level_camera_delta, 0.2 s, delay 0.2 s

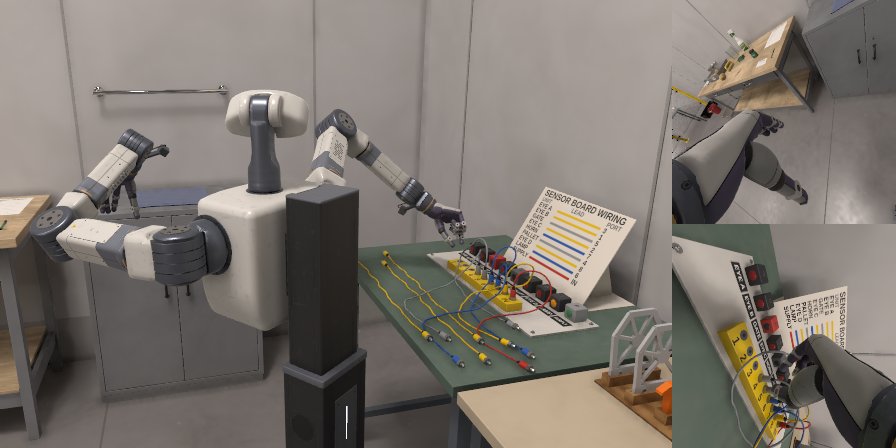R 388 586 1755, 35 79 -51, 86 -5 51, 11, tips 15 28 125, 15 66 125, 7 44 75, -10 40 66, -22 39 60. L -591 431 1554, 0 100 0, 80 0 -59, 96, tips 15 12 123, 21 -106 124, 4 -106 125, -13 -107 122, -28 -104 102. Base. Camera 710, 0 29 96, 100 0 0

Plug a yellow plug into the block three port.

R449485518531505515501t500500500i499500501m500500500r500500500l500500499 L500500500 B500500500
